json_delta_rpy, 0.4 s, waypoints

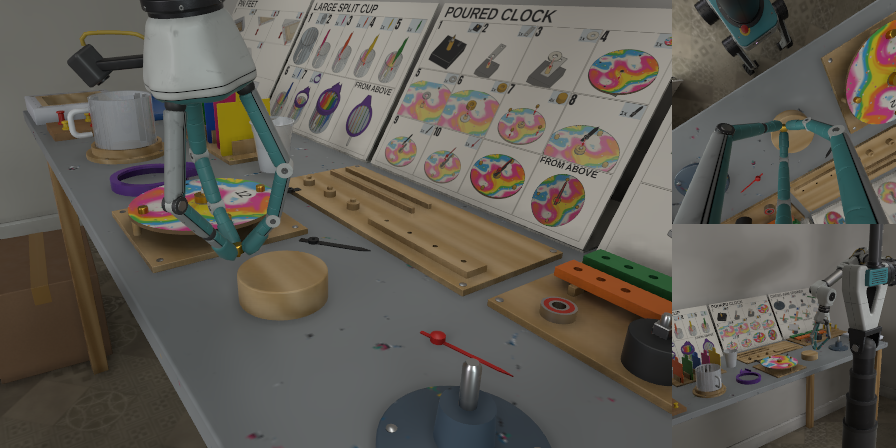R 364 -97 72, 15 8 -99, 88 45 17, 7, tips 0 -10 198, 8 5 199, -9 5 199. Camera 178 -519 284, 53 75 -39, 82 -58 0

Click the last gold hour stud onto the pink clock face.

{"arm": {"position": {"x": 38.2, "y": 177.1, "z": 19.7}, "rotation": {"roll": -2.8, "pitch": 5.8, "yaw": -0.2}, "grip": 0.00, "thumb": {"thumb_x": 0.0, "thumb_y": 10.3, "thumb_z": -3.2}, "index": {"index_x": -14.6, "index_y": -8.8, "index_z": -6.3}, "middle": {"middle_x": 14.8, "middle_y": -8.2, "middle_z": -6.0}}}
